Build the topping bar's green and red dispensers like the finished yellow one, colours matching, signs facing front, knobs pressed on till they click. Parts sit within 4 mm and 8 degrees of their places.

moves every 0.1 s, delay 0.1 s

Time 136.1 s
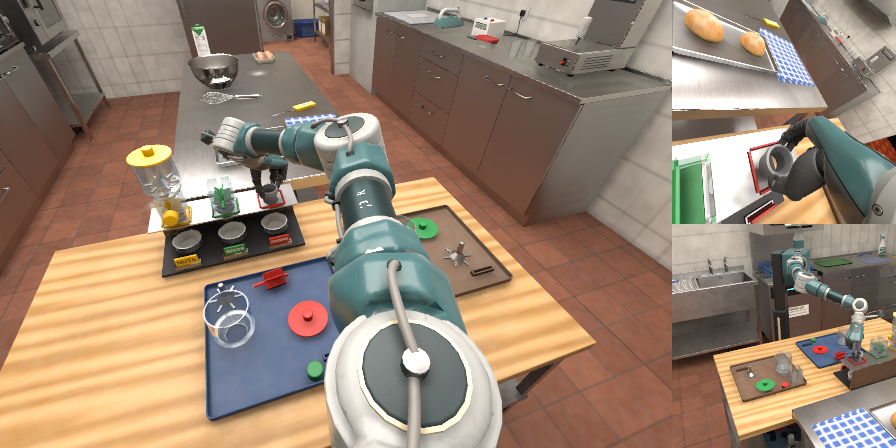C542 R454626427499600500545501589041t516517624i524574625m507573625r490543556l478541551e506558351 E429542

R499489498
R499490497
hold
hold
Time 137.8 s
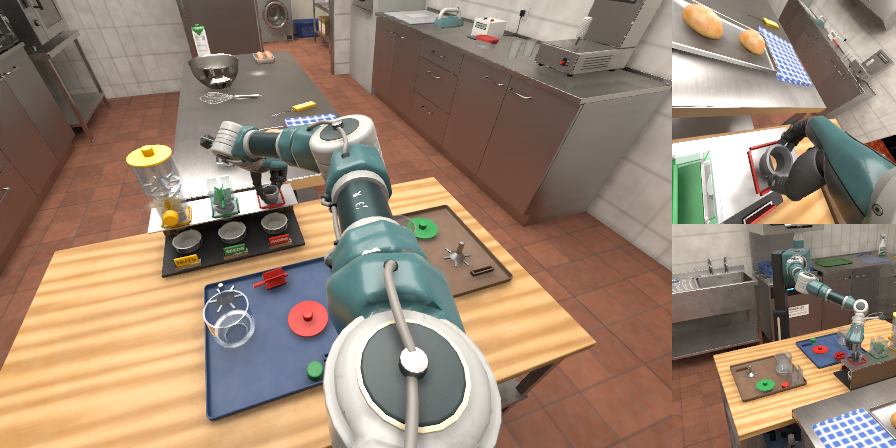C542 R455628427502600500546499589041t516517624i524574625m507573625r490543556l478541551e505558350 E429542

R501504498
R501504498
R501503498
hold
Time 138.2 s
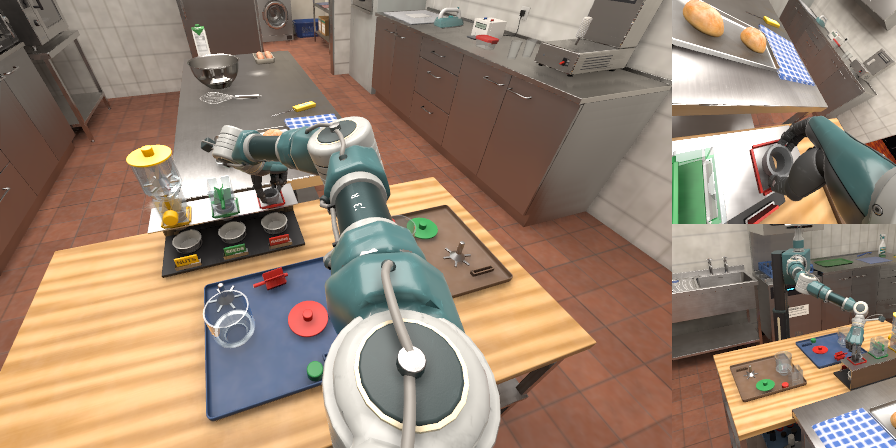C542 R454630427502600500545499589042t515517624i524574625m507573625r490543556l478541551e504559350 E429542

hold
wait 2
R501500498t502523495i499489498m499490497
Rt501508499i500496499m500496499
Rt500499500i500501500m500501500
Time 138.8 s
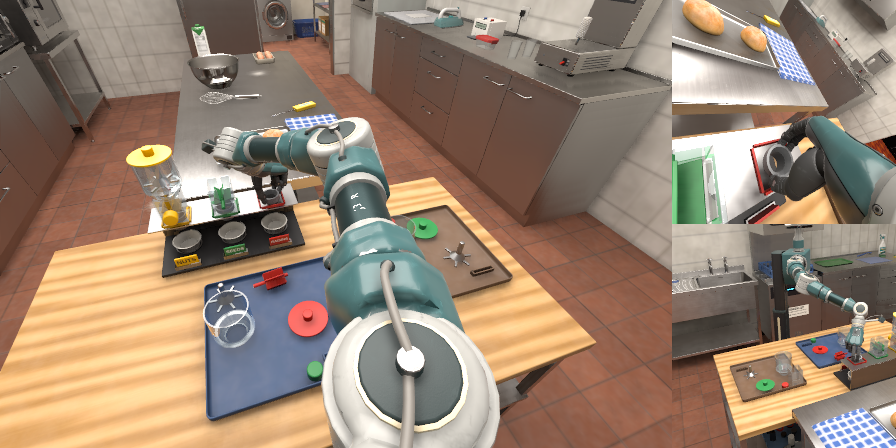C542 R455631427502600500545499589042t515517624i524574625m506573625r490543556l478541551e504559350 E429542

Rt500499500i500501500
Rt500499500i500502500m500502500
R501497498t500498500i500502500m500502500
R501490498t500495500i500506500m500506500r500499501l500499501
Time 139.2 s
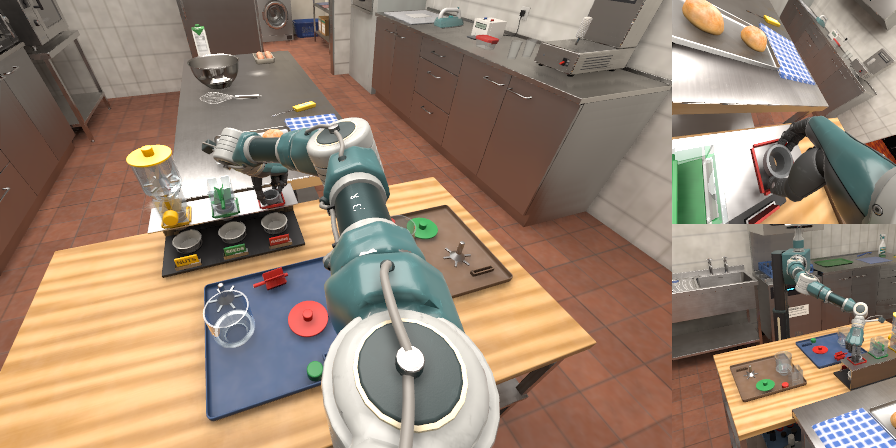C542 R455631427502600500545499589047t515514624i524576625m507576626r490543556l478541551e504560350 E429542

R503483498t500497500i500504500m500504500r500499502l501498502
R512481495t500494500i500508500m500508500r500498506l501498505
R524483492499500501500t500491500i500511500m500511500r500499504l500500504
R538486489t500486500i500516500m500516500l500500503
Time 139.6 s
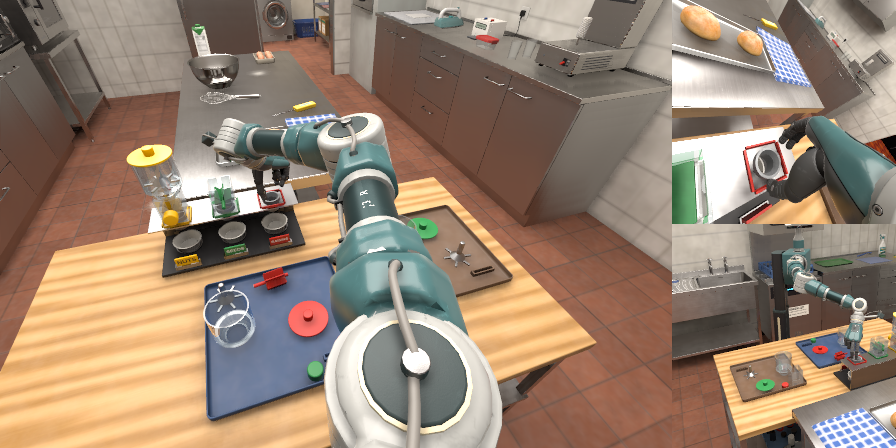C542 R458625426502600500545499589059t515509624i524583625m507583626r490541560l479539554e508558351 E429542

R546489487499500501500t500484500i499514501m500517500r500498503l500500502
R550491485t501485498i499512499m500516499r500498504
R551493485499501501500i500509498l500500502
R551494485r500500502
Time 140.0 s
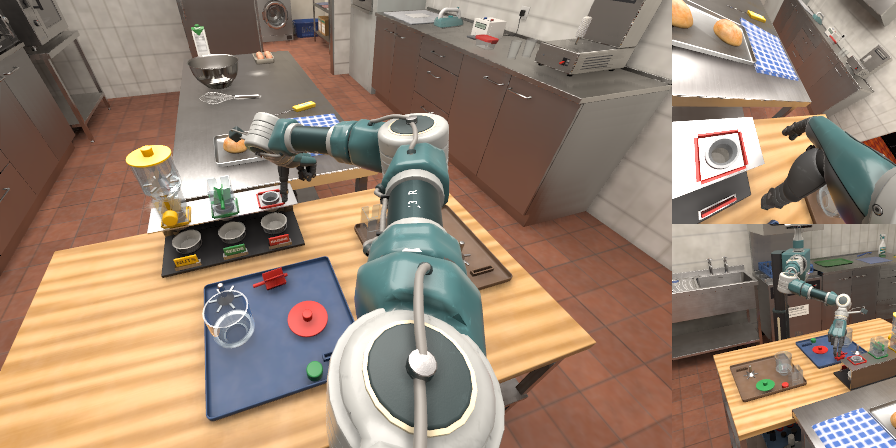C542 R476621421500600500546500589096t515491624i523601626m507603625r490539564l478539557e528557349 E429542

R552495485m500502500l500500502
R552497484t500499500r500501501e545505479
R552500484l501500501e543506478
R551503483e543505474
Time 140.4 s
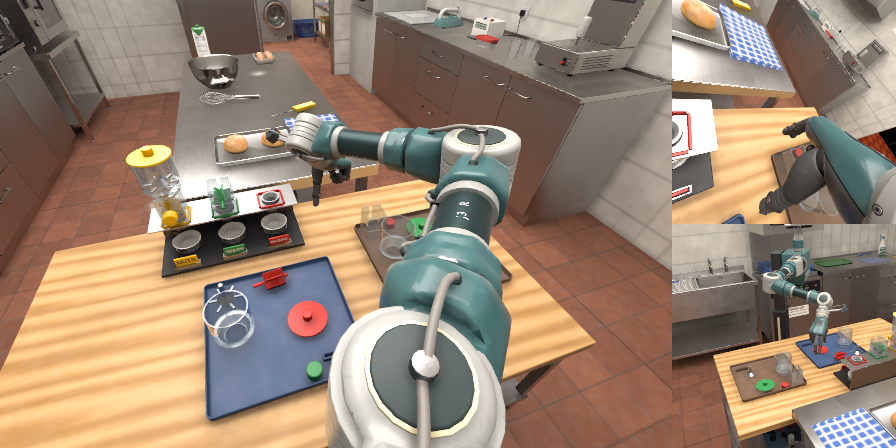C542 R497620415500600499546501589096t515488623i524602625m507607625r490540565l478539559e549558342 E429542

R551504482e541502472
R550505482e537503471
R549506482500500500500
R545507483
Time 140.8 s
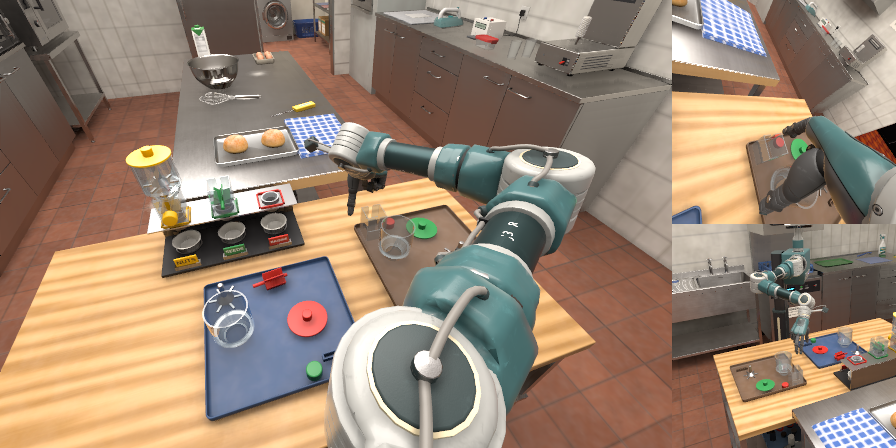C542 R519622408500600499546501589096t515488623i524602625m507607625r490540566l479539559e566560330 E429542

R541507484500499500500e524500475
R535506487e519501478
R530507489e515502481
R522509491501500499500e511501485
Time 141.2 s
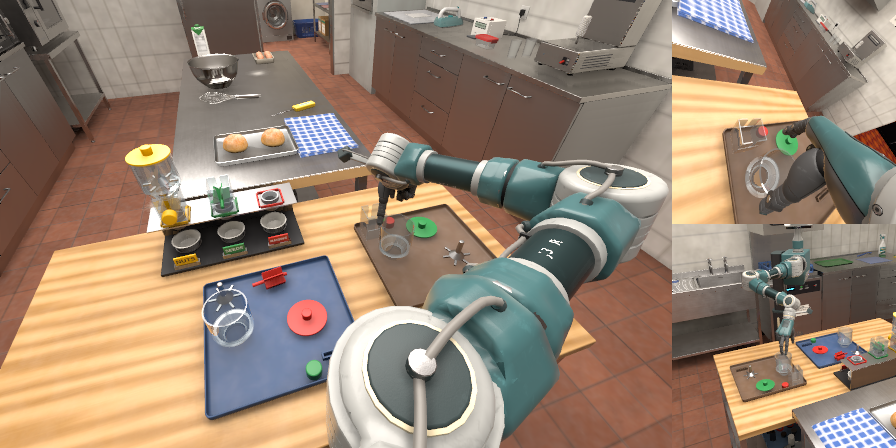C542 R535624403499600499545501589096t515488623i524603625m507607625r490540566l479539559e577559319 E429542

R516510493
R508506496
R502502498
Ri500503499
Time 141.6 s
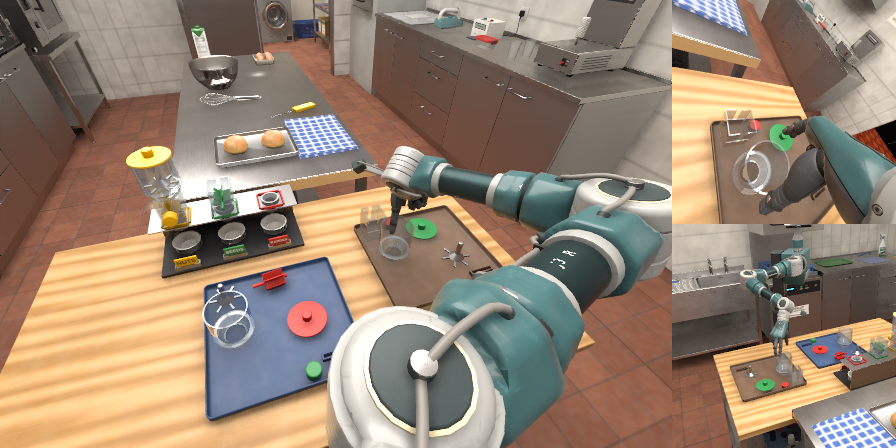C542 R541628400500600500545500589096t515488623i524603625m507607625r490540566l479539559e580560314 E429542

hold
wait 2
R498500500
R497500500
hold
